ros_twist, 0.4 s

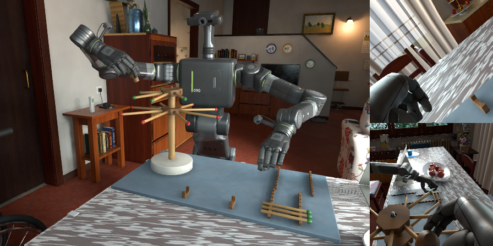R 489 -200 410, -51 39 -76, 53 84 8, 30, tips 15 25 125, 24 70 125, 6 69 126, -10 43 56, -22 42 51. L 614 306 123, 29 -16 -94, -90 30 -32, 7, tips 18 -31 106, 18 -63 108, 6 -43 74, -10 -40 66, -21 -39 59. Base. Camera 1423 279 476, -93 -27 -24, -28 96 1

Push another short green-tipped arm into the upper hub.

right_twist: {linear: {x: 0.000, y: 0.001, z: 0.000}, angular: {x: 0.00, y: 0.00, z: 0.00}}
right_gripper: {position: 0.015}
right_thumb: {thumb_x: 0.000, thumb_y: 0.000, thumb_z: 0.000}
right_index: {index_x: 0.000, index_y: 0.000, index_z: 0.000}
right_middle: {middle_x: 0.000, middle_y: 0.000, middle_z: 0.000}
right_ring: {ring_x: 0.000, ring_y: 0.000, ring_z: 0.000}
right_little: {little_x: 0.000, little_y: 0.000, little_z: 0.000}
left_twist: {linear: {x: 0.058, y: 0.130, z: -0.153}, angular: {x: 0.09, y: -0.07, z: 0.44}}
left_gripper: {position: 0.007}
left_thumb: {thumb_x: 0.000, thumb_y: 0.000, thumb_z: 0.000}
left_index: {index_x: 0.000, index_y: 0.000, index_z: 0.000}
left_middle: {middle_x: 0.000, middle_y: 0.000, middle_z: 0.000}
left_ring: {ring_x: 0.000, ring_y: 0.000, ring_z: 0.000}
left_little: {little_x: 0.000, little_y: 0.000, little_z: 0.000}
cmd_vel: {linear: {x: 0.000, y: 0.000}, angular: {z: 0.000}}
